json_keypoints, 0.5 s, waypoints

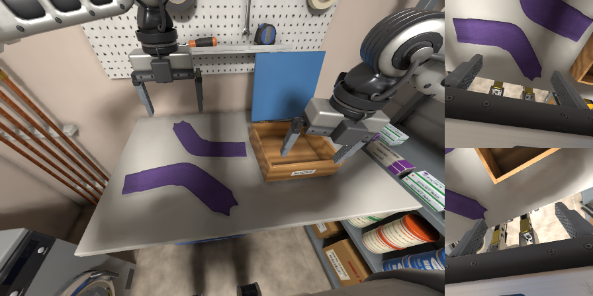R 312 -242 203, 6 6 -100, -25 -97 -7, 110. L 462 55 259, 0 0 -100, 0 -100 0, 110. Base. Head -8 46. Camera 120 -12 451, 69 -10 -72, -14 -99 0
{"right": {"points": [304.8, -248.8, 322.8, 328.0, -179.3, 207.7, 295.6, -304.9, 198.8]}, "left": {"points": [461.9, 55.3, 379.0, 462.2, -9.5, 258.9, 462.1, 120.5, 259.1]}, "base": [0.0, 0.0, 0.000], "head": [-0.145, 0.798]}

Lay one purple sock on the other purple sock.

{"right": {"points": [298.1, -231.7, 326.9, 324.4, -168.2, 209.0, 295.9, -295.0, 206.1]}, "left": {"points": [462.0, 55.4, 378.7, 462.2, -9.5, 258.6, 462.1, 120.5, 258.7]}, "head": [-0.146, 0.795]}
